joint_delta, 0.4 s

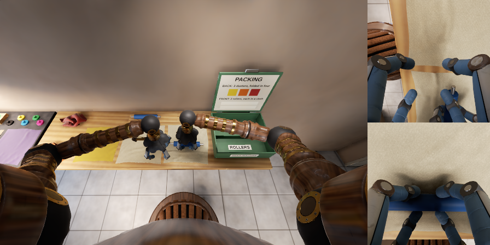R joints 37 52 -105 110 -130 91 33, 505 -20 32, 0 0 -100, -71 -70 0, 50, tips 0 -36 177, 34 -1 176, -1 34 176, -33 0 176. L joints 60 55 -114 129 -131 96 119, 438 144 80, 0 0 -100, 71 70 0, 80, tips 0 49 179, 50 0 179, 0 -50 179, -50 0 179. Torso joints 461. Base. Head 0 56. Camera 108 1 873, 56 0 -83, 0 -100 0

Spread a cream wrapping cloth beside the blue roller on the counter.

R488504514470508489480485t500506497i489504495m504490495r509496496 L500500500501500500500501t500500500i500500500m500500500r500500500 B500500500
